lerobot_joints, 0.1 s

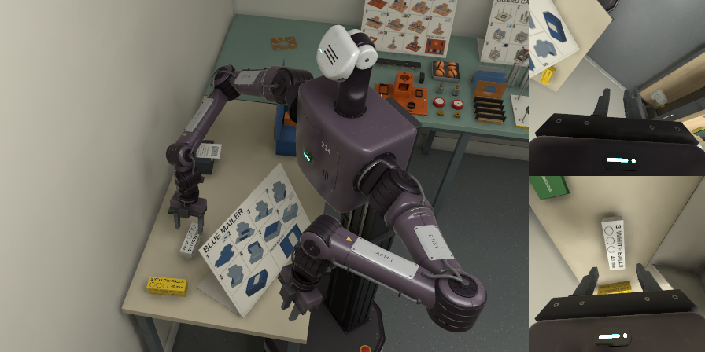R joints 26 62 -52 100 -56 -23 61, 428 -275 931, 17 17 -97, -71 70 0, 68. L joints 119 73 -112 141 -82 -3 157, 370 251 1187, 24 0 -97, 0 100 -1, 24. Torso joints 925. Base. Camera 720 734 2382, -33 -56 -76, -87 50 0
{"right_j1.pos": 25.7, "right_j2.pos": 61.7, "right_j3.pos": -52.4, "right_j4.pos": 99.6, "right_j5.pos": -56.5, "right_j6.pos": -22.8, "right_j7.pos": 61.4, "right_grip.pos": 62, "left_j1.pos": 119.3, "left_j2.pos": 72.9, "left_j3.pos": -111.6, "left_j4.pos": 140.7, "left_j5.pos": -81.8, "left_j6.pos": -2.6, "left_j7.pos": 156.9, "left_grip.pos": 22, "t1.pos": 924.8, "forward.pos": 0.0, "left.pos": 0.0, "turn_left.pos": 0.0}

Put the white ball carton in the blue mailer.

{"right_j1.pos": 24.9, "right_j2.pos": 61.5, "right_j3.pos": -52.8, "right_j4.pos": 98.6, "right_j5.pos": -54.9, "right_j6.pos": -22.7, "right_j7.pos": 60.1, "right_grip.pos": 62, "left_j1.pos": 119.3, "left_j2.pos": 72.9, "left_j3.pos": -111.6, "left_j4.pos": 140.7, "left_j5.pos": -81.8, "left_j6.pos": -2.6, "left_j7.pos": 157.0, "left_grip.pos": 22, "t1.pos": 924.7, "forward.pos": 0.1, "left.pos": 0.0, "turn_left.pos": 0.0}
